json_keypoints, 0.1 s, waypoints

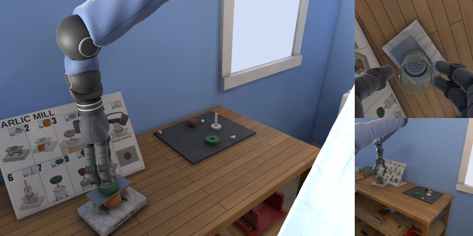R 617 305 158, 0 0 -100, -96 28 0, 68, tips 0 -46 176, 15 45 178, -15 45 178. Base. Camera 22 327 583, 82 -34 -45, -41 -91 -5
{"arm": {"points": [617.3, 305.3, 277.9, 659.2, 292.7, 157.9, 575.1, 317.0, 157.9], "thumb": [0.0, -45.5, 176.3], "index": [15.2, 44.6, 177.8], "middle": [-15.2, 44.5, 178.0]}, "base": [0.0, 0.0, 0.000]}

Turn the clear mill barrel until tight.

{"arm": {"points": [616.1, 305.9, 278.1, 659.2, 314.3, 158.1, 572.5, 298.7, 158.2], "thumb": [0.0, -45.7, 176.3], "index": [15.2, 44.7, 177.8], "middle": [-15.2, 44.7, 178.1]}}
